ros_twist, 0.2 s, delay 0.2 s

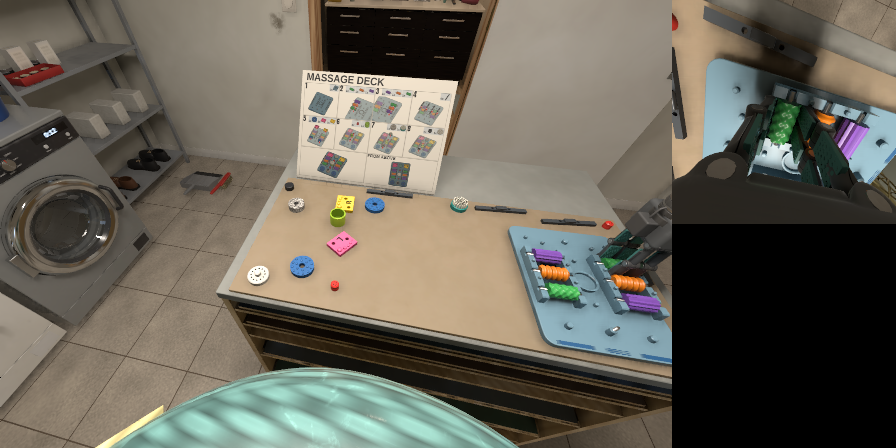R 655 -421 52, 0 0 -100, -99 -17 0, 32. Camera 126 26 538, 65 23 -73, 34 -94 0

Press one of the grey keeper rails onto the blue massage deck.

twist: {linear: {x: 0.033, y: 0.012, z: 0.134}, angular: {x: 0.01, y: 0.00, z: -0.09}}
gripper: {position: 0.032}
